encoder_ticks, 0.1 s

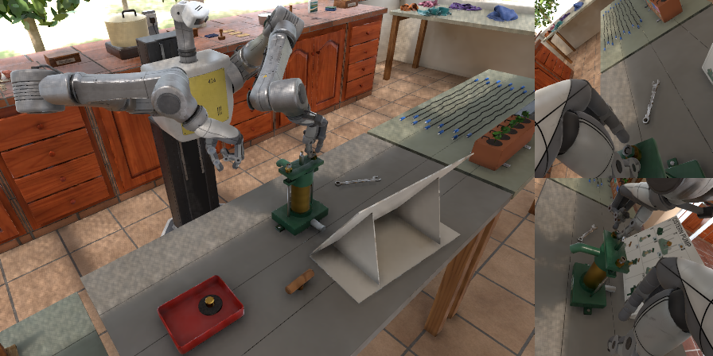R joints 107 82 -86 114 119 -54 -8, 596 -224 265, 0 0 -100, 51 86 0, 11, tips 15 31 134, 16 70 135, 7 47 80, -11 43 71. L joints 126 19 -116 70 128 -102 157, 658 38 226, 0 0 -100, 19 -98 0, 11, tips 15 -31 134, 16 -70 135, 7 -47 80, -11 -44 71. Torso joints 595. Base. Camera 1269 -652 765, -63 53 -57, 65 76 -3
3261,2976,1065,3345,3407,1438,1959,11,15,31,134,16,70,135,7,47,80,-11,43,71,3484,2260,725,2850,3501,885,3837,11,15,-31,134,16,-70,135,7,-47,80,-11,-44,71,595,0,0,2048

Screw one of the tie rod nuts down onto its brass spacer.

3260,2976,1065,3345,3408,1438,1958,11,15,31,134,16,70,135,7,47,81,-11,43,71,3482,2257,725,2845,3504,882,3841,10,15,-32,134,16,-69,135,7,-47,79,-11,-44,71,595,0,0,2048
